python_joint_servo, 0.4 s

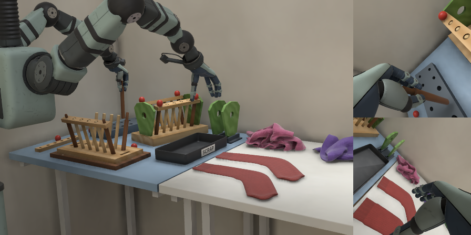R joints 164 50 12 111 39 -7 -42, 503 -358 252, -1 0 -100, 100 0 -1, 81, tips 13 -10 103, 18 89 104, 3 90 105, -11 90 102. L joints 129 6 5 74 18 -19 3, 667 265 200, -3 0 -100, -95 -31 3, 8, tips 13 -26 104, 20 -46 106, 5 -48 105, -8 -36 48. Torso joints 724. Base. Camera -658 -1449 531, 67 71 -21, 72 -70 -4
right.servo_j([2.864, 0.866, 0.212, 1.941, 0.674, -0.120, -0.730])
right.gripper.move(0.081)
right.move_thumb(0.013, -0.010, 0.103)
right.move_index(0.018, 0.089, 0.104)
right.move_middle(0.003, 0.090, 0.105)
right.move_ring(-0.011, 0.090, 0.102)
left.servo_j([2.249, 0.101, 0.095, 1.287, 0.308, -0.334, 0.058])
left.gripper.move(0.008)
left.move_thumb(0.013, -0.026, 0.104)
left.move_index(0.020, -0.046, 0.106)
left.move_middle(0.005, -0.048, 0.105)
left.move_ring(-0.008, -0.036, 0.048)
torso.move(0.724)
base.move(0.000, 0.000, 0.000)

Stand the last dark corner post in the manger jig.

right.servo_j([2.863, 0.865, 0.212, 1.940, 0.674, -0.120, -0.730])
left.servo_j([2.453, 0.036, 0.183, 1.678, 0.470, -0.280, 0.295])
left.gripper.move(0.000)
left.move_thumb(0.014, -0.037, 0.102)
left.move_index(0.019, -0.040, 0.104)
left.move_middle(0.005, -0.042, 0.103)
left.move_ring(-0.008, -0.036, 0.047)
